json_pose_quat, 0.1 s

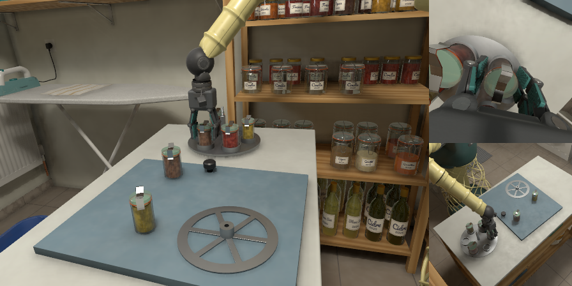R 718 -475 65, 0 0 -100, 97 -23 0, 60. Base. Camera 614 481 410, 7 -93 -37, -100 -6 -6
{"arm": {"position": [0.718, -0.475, 0.065], "rotation": [0.000, 0.783, 0.622, 0.002], "gripper": 0.060}, "base": [0.000, 0.000, 0.000]}

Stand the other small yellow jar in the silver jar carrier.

{"arm": {"position": [0.718, -0.476, 0.070], "rotation": [0.001, 0.783, 0.622, 0.002]}}
